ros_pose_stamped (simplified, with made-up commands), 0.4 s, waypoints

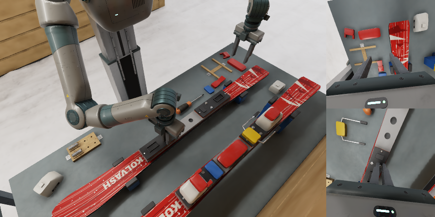R 564 -166 109, 0 0 -100, 97 23 0, 10. L 448 434 146, 0 0 -100, 100 0 0, 68. Base. Camera 833 -361 801, -48 33 -81, 62 78 -4
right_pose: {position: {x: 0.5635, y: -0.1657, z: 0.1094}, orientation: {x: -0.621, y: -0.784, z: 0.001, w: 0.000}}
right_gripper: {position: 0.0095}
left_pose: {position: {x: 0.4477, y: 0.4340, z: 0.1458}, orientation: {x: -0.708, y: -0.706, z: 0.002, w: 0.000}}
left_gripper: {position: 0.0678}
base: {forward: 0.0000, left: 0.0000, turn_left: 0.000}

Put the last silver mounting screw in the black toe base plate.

right_pose: {position: {x: 0.5635, y: -0.1656, z: 0.1076}, orientation: {x: -0.621, y: -0.783, z: 0.001, w: 0.001}}
right_gripper: {position: 0.0245}
left_pose: {position: {x: 0.4477, y: 0.4342, z: 0.1455}, orientation: {x: -0.708, y: -0.706, z: -0.001, w: 0.003}}
left_gripper: {position: 0.0511}
base: {forward: 0.0001, left: 0.0000, turn_left: 0.000}
